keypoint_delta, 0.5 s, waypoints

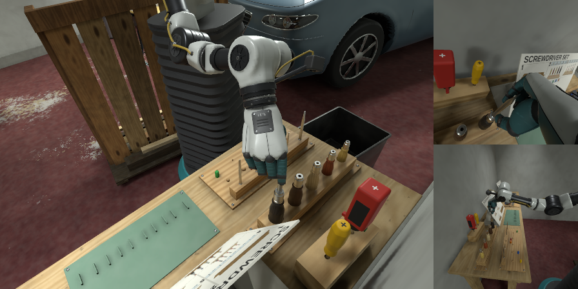R 91 387 325, 21 98 -2, -10 0 -99, 12, tips 15 28 124, 16 66 125, 7 43 69, -10 40 63, -22 40 56. Base. Camera 598, -6 68 73, 100 9 0

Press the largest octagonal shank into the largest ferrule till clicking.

R503455502500501496501501505t500501500i500500500m499500505r500500503l501499504 B500500500
